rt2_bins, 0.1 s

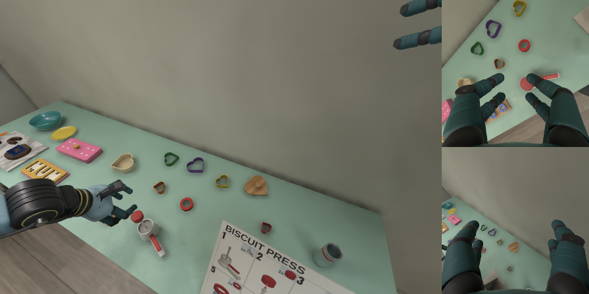R 402 -299 683, 83 23 -50, 22 -97 -9, 112, tips 19 -66 131, 19 66 131, -19 66 131, -19 -66 131. L 379 285 251, 45 -22 -87, -84 -44 -33, 34, tips 18 25 131, 19 -25 131, -19 -25 131, -19 26 131. Base. Head 0 45. Camera 133 0 732, 71 0 -71, 0 -100 0

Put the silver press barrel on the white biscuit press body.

0 128 128 128 128 128 128 0 128 128 128 128 128 128 128 128 128 128 128 128 128 128 128 128 128 128 178 128 128 128 128 128 128 128 128 128 128 128 128 128 128 125 128 128
